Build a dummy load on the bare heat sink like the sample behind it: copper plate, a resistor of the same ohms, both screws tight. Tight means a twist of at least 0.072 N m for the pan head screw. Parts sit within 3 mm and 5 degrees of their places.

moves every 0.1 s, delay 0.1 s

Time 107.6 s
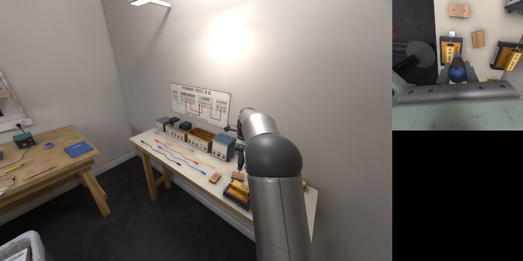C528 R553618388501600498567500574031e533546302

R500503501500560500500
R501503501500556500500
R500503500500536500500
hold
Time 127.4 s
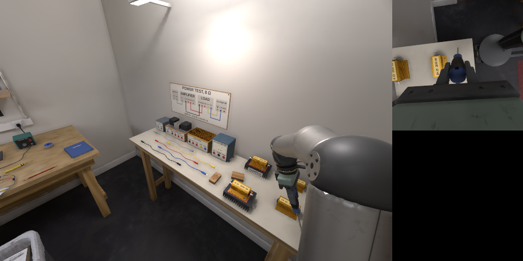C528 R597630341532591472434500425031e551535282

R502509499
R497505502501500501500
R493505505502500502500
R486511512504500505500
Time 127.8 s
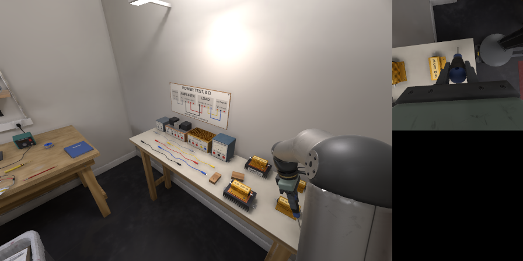C528 R596635341531591473434500425032e552536284

R481518518506500507500
R479523520507500508500
R478527519507500508500
R481529517508500508500
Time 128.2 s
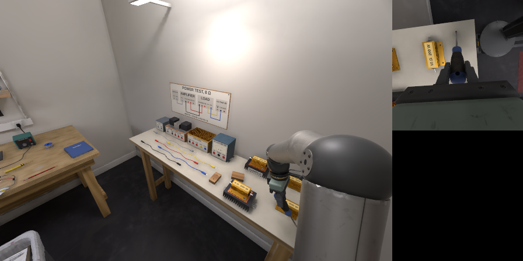C528 R588644349521596482434500425032e553538288

R483531515508500508500e503507512
R485532513507500508500
R487533512507500508500
R491530509507500507500
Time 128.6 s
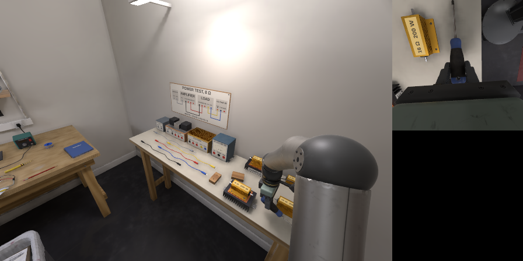C528 R581659355509599492434500425032e556542294

R494526506506500506500
R495522504505500505500
R497517502504500504500
R498511501503500503500
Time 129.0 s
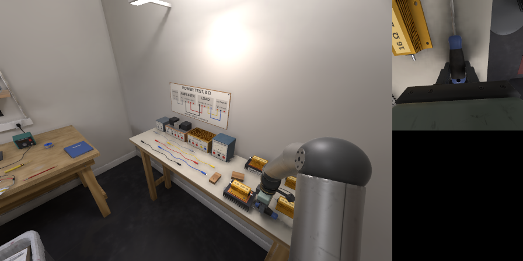C528 R579669357502600499434500425032e560545298

R499506501501500502516
R500503501
R500503500501500501500
hold
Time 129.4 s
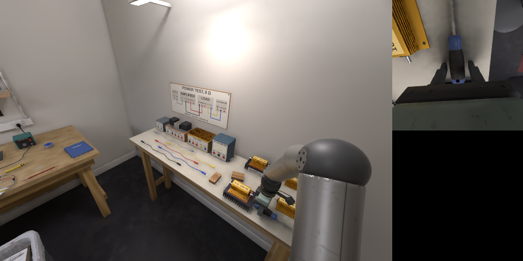C528 R578670357500600500434500425048e561545298

hold
hold
R500494500
R500486500
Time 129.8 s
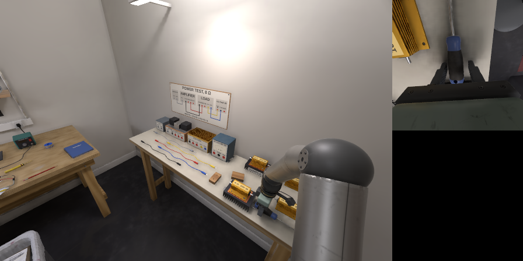C528 R578669357500600500434500425048e561545297

R499476500502500499500
R498467500505500498540
R497461498510500497540
R497460498515500496540
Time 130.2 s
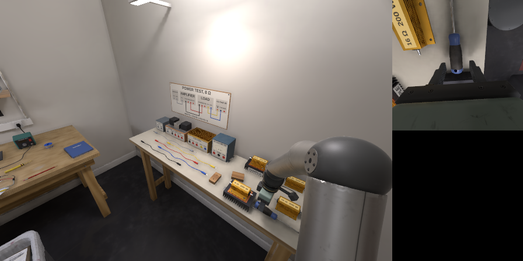C528 R578656357503600509434508425084e557538287

R496463497517500495526
R495467497517500494500
R496473498514500495500
R497479499511500496500
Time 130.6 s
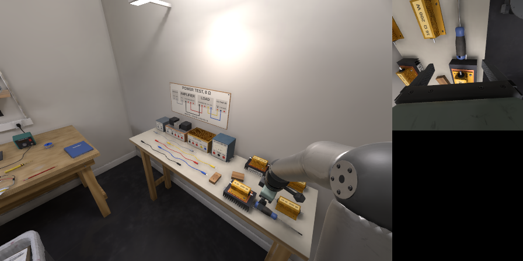C528 R576643356510595531435530430110e551531272

R499486500508500498500
R499492499505500499500
R500497499
R499499500
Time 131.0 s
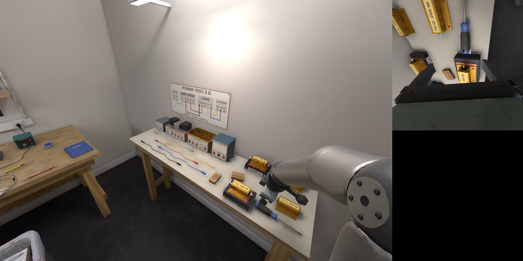C528 R575637355513591540436539433110e547528263

hold
hold
hold
hold
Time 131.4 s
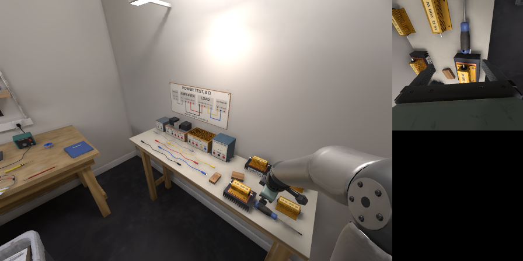C528 R575637355512591540436538433110e547528263

hold
hold
hold
hold
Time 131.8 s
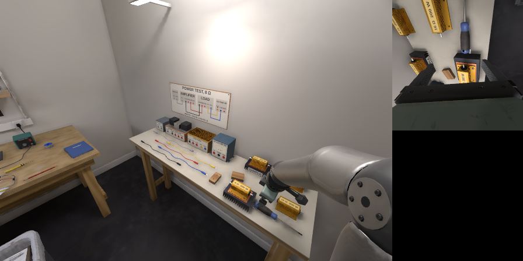C528 R575637356512591540436538433110e547528263

done
